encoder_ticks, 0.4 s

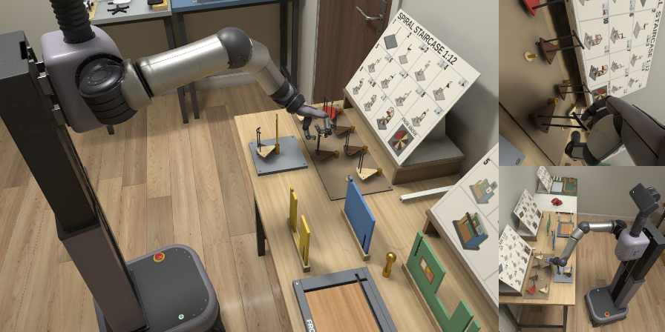R joints 102 3 25 72 73 65 -84, 603 -174 91, -7 -55 -83, 91 -38 17, 12, tips 15 22 91, 14 57 91, 5 37 62, -8 34 55. Torso joints 831. Base. Camera 39 -964 856, 29 69 -67, 90 -43 -5
3213,2078,2338,2865,2877,2791,1089,12,15,22,91,14,57,91,5,37,62,-8,34,55,831,0,0,2048

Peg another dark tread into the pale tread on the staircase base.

3216,2079,2338,2868,2877,2791,1089,4,15,27,91,16,50,91,5,37,61,-8,34,55,831,0,0,2048
